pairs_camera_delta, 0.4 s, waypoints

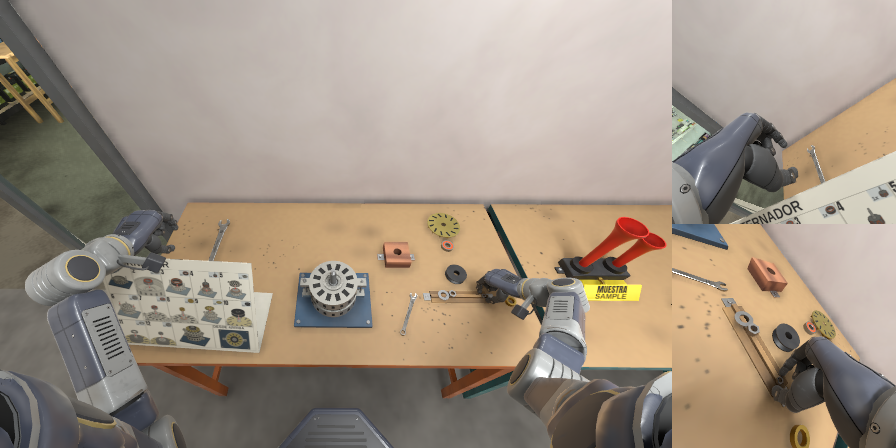R 467 223 842, -2 62 79, -49 -69 53, 8, tips 15 30 124, 16 63 125, 6 43 74, -10 40 66, -21 39 59. L -388 30 633, 0 28 96, 0 96 -28, 21, tips 15 -22 125, 15 -71 125, 6 -44 74, -10 -40 66, -21 -39 60. Base. Head 0 50. Camera 811, 0 -64 -77

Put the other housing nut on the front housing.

R: grip=-8 thumb thumb_x=+0 thumb_y=+7 thumb_z=+0 index index_x=+0 index_y=-4 index_z=+0 middle middle_x=+0 middle_y=+0 middle_z=+0 ring ring_x=+0 ring_y=+0 ring_z=-1 little little_x=+0 little_y=+0 little_z=+0 | L: position x=+0 y=+0 z=+0 grip=-1 thumb thumb_x=+0 thumb_y=+1 thumb_z=+0 index index_x=+0 index_y=+0 index_z=+0 middle middle_x=+0 middle_y=+0 middle_z=+0 ring ring_x=+0 ring_y=+0 ring_z=+0 little little_x=+0 little_y=+0 little_z=+0 | base forward=+0 left=+0 turn_left=+0.0
